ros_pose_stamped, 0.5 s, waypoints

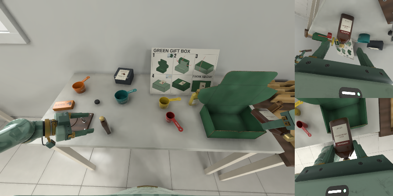R 300 -423 1124, 31 0 -95, -2 -100 0, 55. L 388 273 991, 45 -74 -50, 86 52 0, 85. Base. Head 0 49. Camera 113 0 1477, 66 0 -75, 0 -100 0
right_pose: {position: {x: 0.3004, y: -0.4226, z: 1.1240}, orientation: {x: 0.988, y: -0.008, z: 0.157, w: 0.001}}
right_gripper: {position: 0.0546}
left_pose: {position: {x: 0.3880, y: 0.2729, z: 0.9912}, orientation: {x: 0.426, y: 0.754, z: -0.244, w: 0.436}}
left_gripper: {position: 0.0850}
base: {forward: 0.0000, left: 0.0000, turn_left: 0.000}
head: {pan: 0.002, tilt: 0.850}

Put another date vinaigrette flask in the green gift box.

right_pose: {position: {x: 0.3006, y: -0.4224, z: 1.1242}, orientation: {x: 0.987, y: -0.008, z: 0.158, w: 0.001}}
right_gripper: {position: 0.0445}
left_pose: {position: {x: 0.3897, y: 0.2778, z: 0.9669}, orientation: {x: 0.435, y: 0.749, z: -0.249, w: 0.433}}
base: {forward: -0.0001, left: -0.0002, turn_left: 0.000}
